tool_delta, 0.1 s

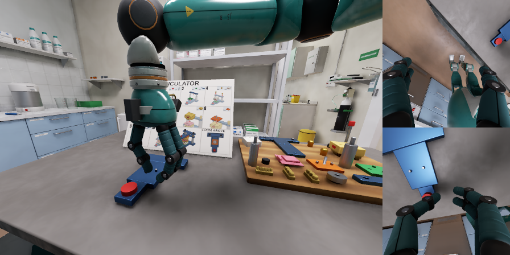R -68 138 218, 0 100 0, 90 0 -44, 23, tips 0 -20 144, 12 21 145, -12 20 145. L -326 -28 79, 0 100 0, 91 0 41, 126, tips 0 75 145, 12 -74 147, -12 -74 147. Base. Head -24 14. Camera 205, 0 25 97, 100 0 0

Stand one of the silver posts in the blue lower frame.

R538534484500499486503t500496502i500502501m500503501 L500501501500500500500 B500500500
